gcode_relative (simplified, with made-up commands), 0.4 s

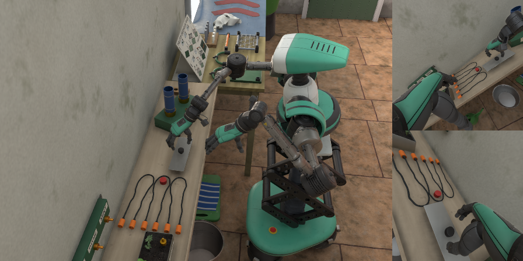R 572 181 96, 0 -1 -100, 86 52 0, 63, tips 15 8 124, 24 85 126, 7 86 126, -10 40 66, -22 39 59. L 351 429 335, 0 0 -100, -100 1 0, 96, tips 15 12 123, 21 -106 124, 4 -106 125, -13 -107 122, -28 -104 102. Base. Camera 289 1436 1316, 12 -74 -66, -99 -15 -2

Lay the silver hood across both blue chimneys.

T1 G91 G1 X1.0 Y-0.1 Z-12.6 A0.0 B0.0 C0.0 S50.5
T1 M100 (thumb) 0.1 5.7 0.0
T1 M100 (index) 0.0 -8.8 0.0
T1 M100 (middle) 0.0 -9.8 0.0
